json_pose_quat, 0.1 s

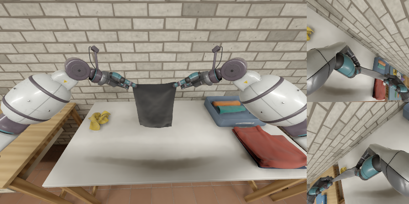R 691 -123 1213, -3 95 -32, 77 -18 -61, 0, tips 21 48 152, 25 69 154, 9 56 81. L 691 105 1212, -5 -95 -32, -77 -17 62, 0, tips 21 -48 152, 24 -71 154, 9 -56 81. Base. Head 0 38. Camera 175 0 1502, 79 0 -61, 0 -100 0
{"right": {"position": [0.691, -0.123, 1.213], "rotation": [0.531, -0.732, -0.355, -0.237], "gripper": 0.000, "thumb": [0.021, 0.048, 0.152], "index": [0.025, 0.069, 0.154], "middle": [0.009, 0.056, 0.081]}, "left": {"position": [0.691, 0.105, 1.212], "rotation": [0.536, 0.728, -0.361, 0.229], "gripper": 0.000, "thumb": [0.021, -0.048, 0.152], "index": [0.024, -0.071, 0.154], "middle": [0.009, -0.056, 0.081]}, "base": [0.000, 0.000, 0.000], "head": [-0.001, 0.663]}

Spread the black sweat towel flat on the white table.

{"right": {"position": [0.692, -0.124, 1.209], "rotation": [0.572, -0.755, -0.273, -0.169], "thumb": [0.022, 0.050, 0.151], "index": [0.024, 0.067, 0.153]}, "left": {"position": [0.692, 0.106, 1.208], "rotation": [0.574, 0.751, -0.285, 0.161], "thumb": [0.022, -0.050, 0.151], "index": [0.024, -0.069, 0.153]}}
